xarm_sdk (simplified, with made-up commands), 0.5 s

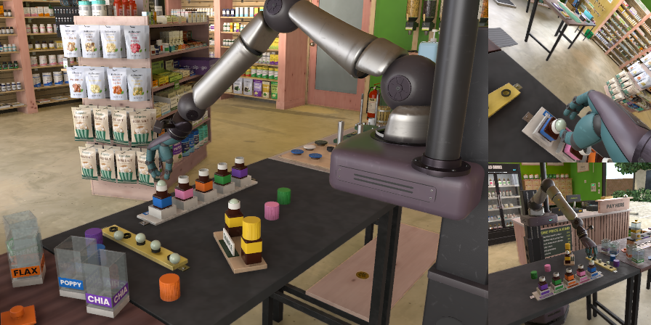R 735 84 135, 0 -1 -100, 99 10 0, 26, tips 15 26 125, 24 67 126, 7 67 125, -10 42 62, -22 39 56. Base. Camera -285 916 582, 62 -73 -30, -76 -65 0
arm.set_servo_cartesian([734.6, 84.1, 135.3, 180.0, 0.3, 95.8])
arm.set_gripper_position(232)
arm.move_thumb(15.0, 25.8, 124.7)
arm.move_index(24.1, 66.9, 125.5)
arm.move_middle(6.8, 67.2, 125.1)
arm.move_ring(-10.3, 41.9, 61.6)
arm.move_little(-21.6, 39.1, 55.9)
base.move(0.0, 0.0, 0.0)

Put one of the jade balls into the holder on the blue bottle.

arm.set_servo_cartesian([734.7, 84.8, 133.1, 180.0, 0.3, 95.8])
arm.set_gripper_position(114)
arm.move_thumb(15.0, 34.2, 124.7)
arm.move_index(23.2, 58.9, 125.6)
arm.move_middle(6.8, 60.5, 125.1)
arm.move_ring(-10.3, 40.2, 66.1)
arm.move_little(-21.1, 38.8, 58.9)
